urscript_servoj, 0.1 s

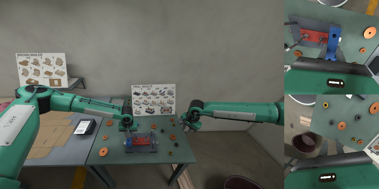R joints 100 57 -119 116 -95 69 -67, 502 -294 157, 0 -1 -100, 81 58 0, 26. L joints 93 27 -116 109 83 -66 84, 501 81 119, 0 1 -100, -1 100 1, 30. Torso joints 713. Base. Camera 144 -2 720, 81 -1 -59, -1 -100 0
servoj([1.7385, 0.9947, -2.0790, 2.0271, -1.6597, 1.2053, -1.1654]) # right
rq_move(195) # right
servoj([1.6198, 0.4638, -2.0248, 1.9031, 1.4566, -1.1525, 1.4616]) # left
rq_move(186) # left
set_torso([0.713])
set_base([0.000, 0.000, 0.0000])

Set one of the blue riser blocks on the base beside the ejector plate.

servoj([1.6021, 0.4605, -2.0309, 1.8927, 1.4396, -1.1433, 1.4625]) # left
rq_move(254) # left
set_base([0.000, 0.000, 0.0002])
